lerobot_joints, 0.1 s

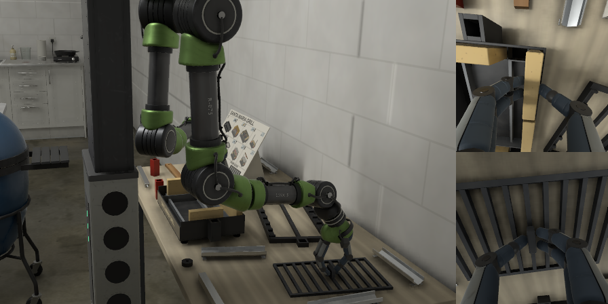R joints -9 -5 87 -14 -48 -156, 469 -173 27, -7 1 -100, -99 15 7, 13, tips 0 -15 145, 12 15 146, -12 14 146. L joints 52 -16 109 30 -71 123, 311 443 102, -5 1 -100, 100 -1 -5, 18, tips 0 17 144, 12 -18 146, -12 -18 145. Torso joints 795. Base. Camera -247 -1331 728, 31 91 -26, 95 -32 2
{"right_j1.pos": -9.3, "right_j2.pos": -5.0, "right_j3.pos": 87.0, "right_j4.pos": -13.7, "right_j5.pos": -48.1, "right_j6.pos": -156.1, "right_grip.pos": 10, "right_thumb_x.pos": 0.0, "right_thumb_y.pos": -15.3, "right_thumb_z.pos": 145.1, "right_index_x.pos": 11.5, "right_index_y.pos": 15.1, "right_index_z.pos": 146.4, "right_middle_x.pos": -11.5, "right_middle_y.pos": 14.4, "right_middle_z.pos": 146.4, "left_j1.pos": 52.3, "left_j2.pos": -15.9, "left_j3.pos": 109.3, "left_j4.pos": 30.4, "left_j5.pos": -71.0, "left_j6.pos": 122.8, "left_grip.pos": 14, "left_thumb_x.pos": 0.0, "left_thumb_y.pos": 17.1, "left_thumb_z.pos": 143.6, "left_index_x.pos": 11.5, "left_index_y.pos": -18.0, "left_index_z.pos": 145.7, "left_middle_x.pos": -11.5, "left_middle_y.pos": -17.9, "left_middle_z.pos": 145.5, "t1.pos": 794.6, "forward.pos": 0.0, "left.pos": 0.0, "turn_left.pos": 0.0}

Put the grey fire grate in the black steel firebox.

{"right_j1.pos": -9.3, "right_j2.pos": -4.9, "right_j3.pos": 87.0, "right_j4.pos": -13.7, "right_j5.pos": -48.2, "right_j6.pos": -156.1, "right_grip.pos": 5, "right_thumb_x.pos": 0.0, "right_thumb_y.pos": -11.3, "right_thumb_z.pos": 145.1, "right_index_x.pos": 11.5, "right_index_y.pos": 11.1, "right_index_z.pos": 146.4, "right_middle_x.pos": -11.5, "right_middle_y.pos": 10.4, "right_middle_z.pos": 146.4, "left_j1.pos": 52.3, "left_j2.pos": -15.8, "left_j3.pos": 109.1, "left_j4.pos": 30.4, "left_j5.pos": -70.9, "left_j6.pos": 122.8, "left_grip.pos": 18, "left_thumb_x.pos": 0.0, "left_thumb_y.pos": 20.1, "left_thumb_z.pos": 143.6, "left_index_x.pos": 11.5, "left_index_y.pos": -21.0, "left_index_z.pos": 145.7, "left_middle_x.pos": -11.5, "left_middle_y.pos": -20.9, "left_middle_z.pos": 145.5, "t1.pos": 794.5, "forward.pos": 0.0, "left.pos": 0.1, "turn_left.pos": 0.0}
